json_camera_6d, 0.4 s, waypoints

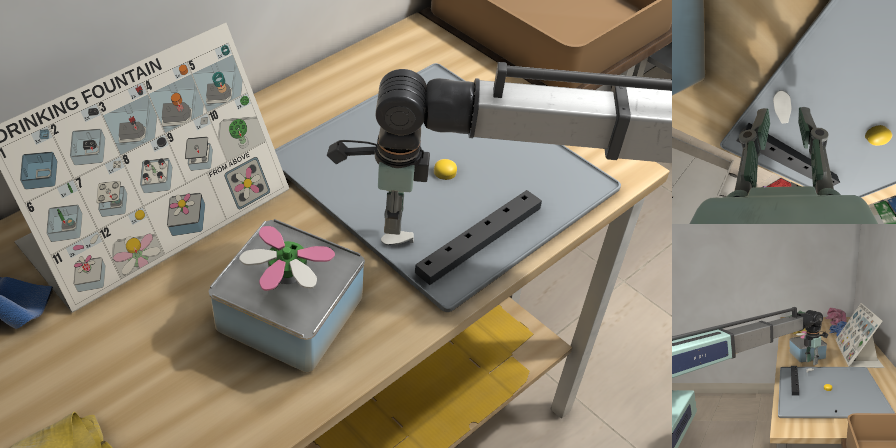R 92 -14 1455, 0 69 72, 13 -72 68, 37. Base. Camera 1109, 0 -69 -72
{"arm": {"position": [0.092, -0.014, 1.455], "rotation": [-0.991, -0.096, 0.091, 0.133, -0.717, 0.684], "gripper": 0.037}, "base": [0.000, 0.000, 0.000]}

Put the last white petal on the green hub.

{"arm": {"position": [0.091, 0.014, 1.481], "rotation": [-0.999, -0.038, 0.028, 0.047, -0.723, 0.689], "gripper": 0.037}, "base": [0.000, 0.000, 0.000]}
